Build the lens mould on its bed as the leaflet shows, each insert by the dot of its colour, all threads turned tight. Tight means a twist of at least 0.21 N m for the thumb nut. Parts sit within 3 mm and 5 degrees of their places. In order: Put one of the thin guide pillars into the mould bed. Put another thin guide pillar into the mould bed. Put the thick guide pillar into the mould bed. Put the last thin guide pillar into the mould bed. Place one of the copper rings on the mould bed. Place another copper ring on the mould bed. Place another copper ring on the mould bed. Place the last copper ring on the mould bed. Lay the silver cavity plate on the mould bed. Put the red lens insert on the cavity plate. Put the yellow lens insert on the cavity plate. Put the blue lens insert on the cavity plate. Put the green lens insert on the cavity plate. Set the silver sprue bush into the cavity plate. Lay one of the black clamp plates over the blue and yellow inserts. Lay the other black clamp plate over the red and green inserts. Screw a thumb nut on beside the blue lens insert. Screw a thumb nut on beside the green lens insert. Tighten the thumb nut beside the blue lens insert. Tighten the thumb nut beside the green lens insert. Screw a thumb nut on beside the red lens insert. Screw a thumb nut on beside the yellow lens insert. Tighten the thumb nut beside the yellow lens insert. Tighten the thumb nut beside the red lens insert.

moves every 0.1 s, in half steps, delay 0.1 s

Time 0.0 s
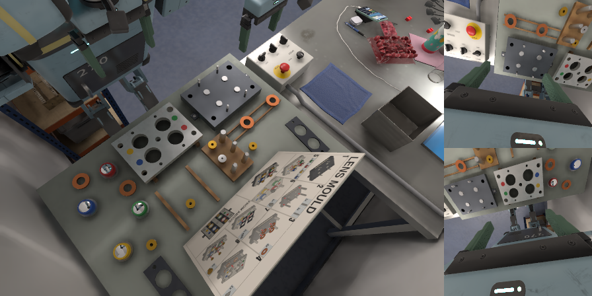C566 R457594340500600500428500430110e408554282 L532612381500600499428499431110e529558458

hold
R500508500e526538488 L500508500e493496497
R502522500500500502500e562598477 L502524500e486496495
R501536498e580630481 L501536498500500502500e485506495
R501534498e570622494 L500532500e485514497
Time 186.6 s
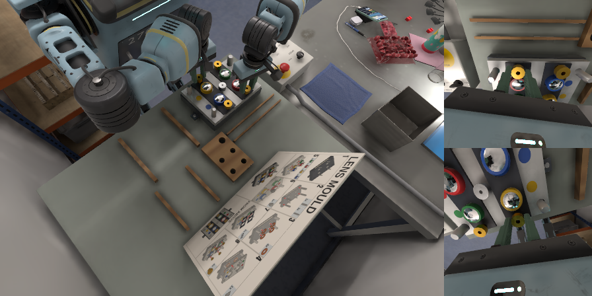C566 R490659384502600502415502447026e451597316 L532658373501600499409500458027e569609440

R502500500504610501500 L500500498500610500500
R502500500504610499500e496484501 L500500498500610500500e500498498
R502500500502612500500 L500500498500612500500
R502500500502612501500 L500500498500612500500
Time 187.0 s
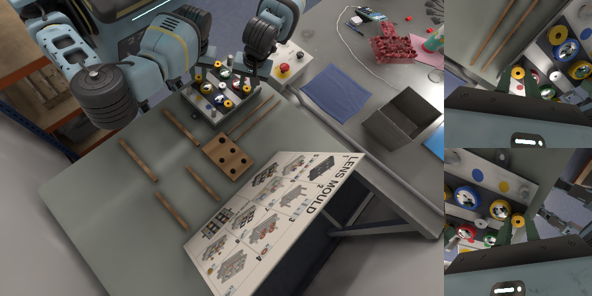C566 R490659384502600502404501528026e451594316 L532658373501600500408501538027e569609440

R502500500504612501500 L500500498500610500500e500500500
R502500500504610501500 L500500498500610500500
R502500500502612501500e499480504 L500500498500612500500
R502500500502610501500 L500500498500610500500
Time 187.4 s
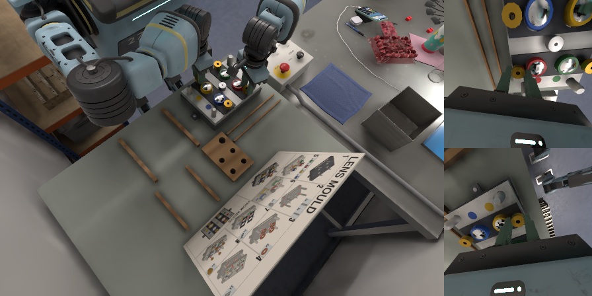C566 R490659384502600502457499590025e451591317 L532658373501600499467501594027e569609440

R502500500504610501500 L500500498500610500500e500500500
R502500500504610501490 L500500498500610500500
R502500500504612501500 L500500500500610500500
R502500500504612499500e497480505 L500500500500612500500e500500502
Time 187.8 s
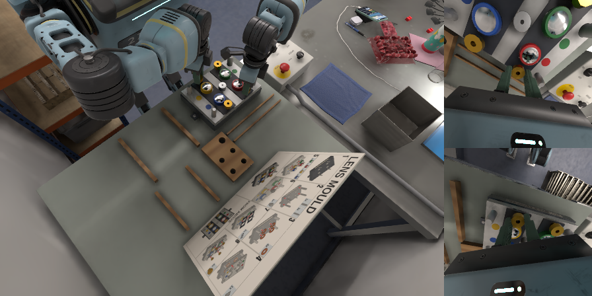C566 R490659384502600501537498593025e451588318 L532658373500600499547501588027e569610441

R502500500504612499500 L500502500500612500500
R502500500504610499500 L500502500500610500500
R502500500504602499500e495482505 L500502500500602500500e497498497
R502500500504564499500 L500500500500564500500
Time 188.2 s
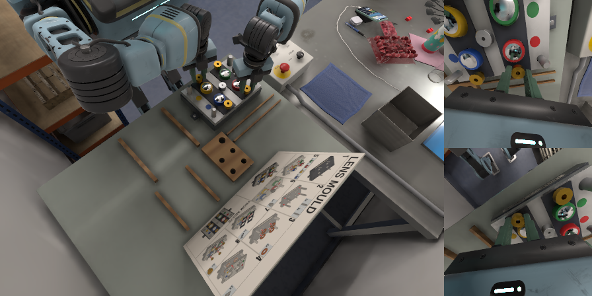C566 R490660384502600501594498535025e451584320 L532658373500600499597500525027e569610441

R502500500502524500500
L500500500500504500500
hold
hold
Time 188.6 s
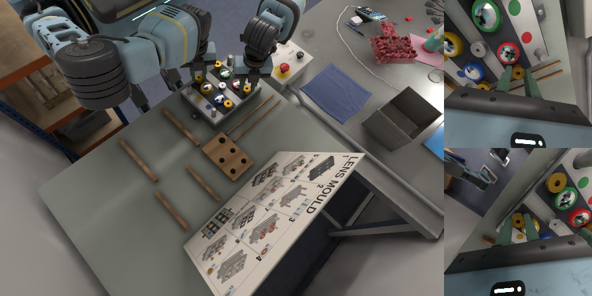C566 R490660384502600501599498516025e450582320 L532658373500600499600500506027e569610441

R502498500500456498510 L500500500500458500510
R502498500500414498509 L500500500500416500507
R500498498498400499500 L500498500500400500500
R500500500498400499500e501512496 L500500500500400500500e500494500
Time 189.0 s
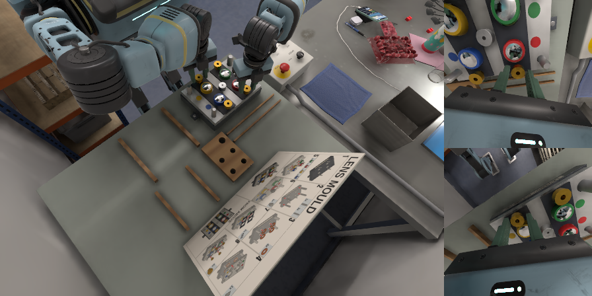C566 R490659384502600502584497554034e450584319 L532658373500600499590501545034e569610441

R500500500498400499500 L500500500500400500500
R500500500498400499500 L500500500500400500500
R500500500498400499500 L500500500500400502500e500498500
R500500500498400499500 L500500500500400500500
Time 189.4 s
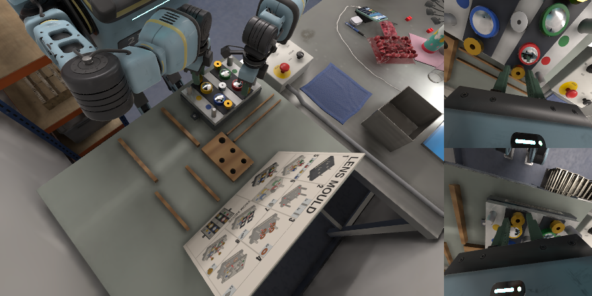C566 R490659384502600502524497597034e450588318 L532658373500600499535501594034e569610441

R500500500498400499500 L500500500500398500500
R500500500498400499500e501508498 L500500500500400500500e500498498
R500500500498400499500 L502500500500398500500
R500500500498400499500 L500500500498400500500
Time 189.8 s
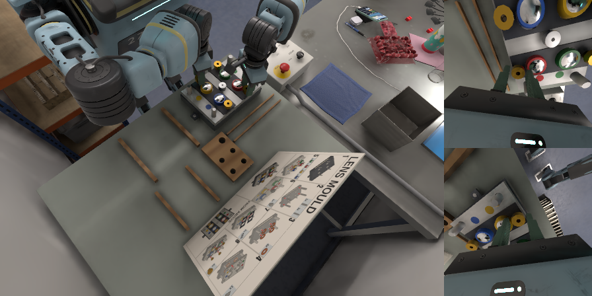C566 R490659384502600502450499587034e450591317 L532658373501600499460501592034e569609441

R500502500498400499500 L500500500498400500500e500496500
R500502500498398499500 L500500500500398500500
R500500500498398499500e502506500 L500498500500400500500
R500498500498406499500 L500500500500406500500
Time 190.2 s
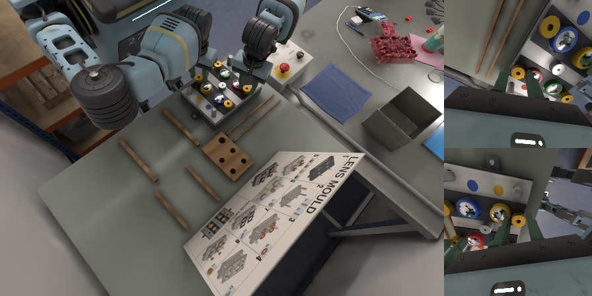C566 R490659384502600502404501529034e451594316 L532658373501600499408501539034e569609440

R500500500498442499500 L500500500500442500500
R498502500500486500483 L500500500500486502483
R500500500500540500500 L500500500500540500500
R502500500502582500500 L500500500500582500500e500496502
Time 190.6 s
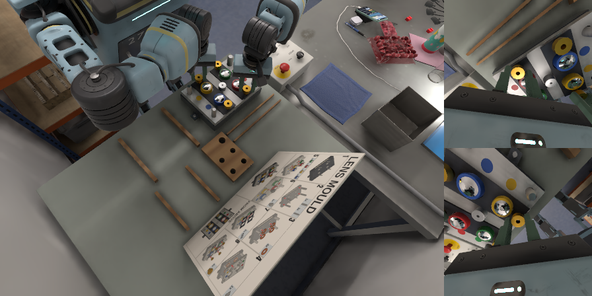C566 R490659384502600502400502499026e451595316 L532658373501600499401501510026e569609440

R502500500502600501500 L500500500500600500500
R502500500502602501500e499484502 L500500500500602500500
R502500500502602501500 L500500500500600500500
R502500500504604501500 L500500500500600500500e500498500
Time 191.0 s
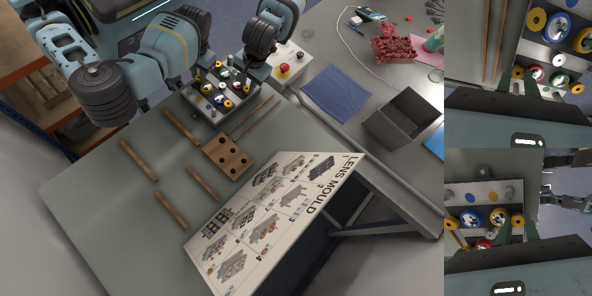C566 R490659384502600502425500566026e451593317 L532658373501600499433501574025e569609441

R502500500504602499500 L500502500500602500500
R502498500502602500500 L500502500500606498500
R501498498502602501500e499484504 L500502500500606498500
R502498500502596501500 L500500500500598500500
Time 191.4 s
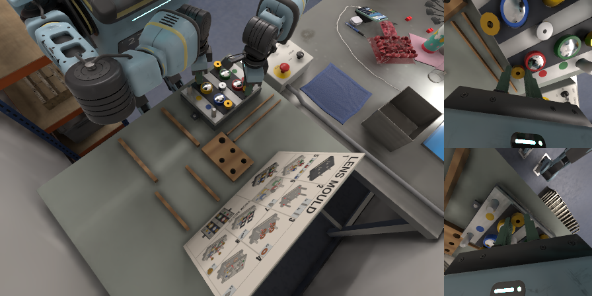C566 R490659384503600502492499600025e451590317 L532658373500600499503501600028e569610441

R501500498502562501500 L502500500500560500500
L500500500500522500500
hold
R500500500
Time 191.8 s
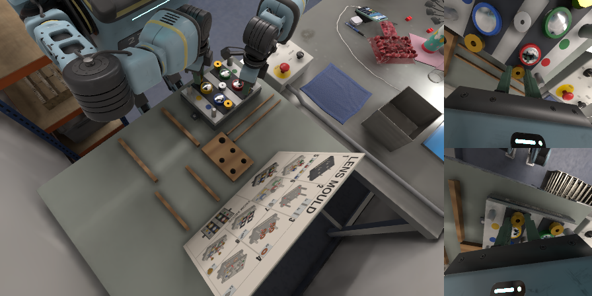C566 R490659384502600502527498596027e450588318 L532658373500600499537501593026e569610441

R500500500500502500513 L500500500500502500514
hold
hold
hold
R500498500 L500498500
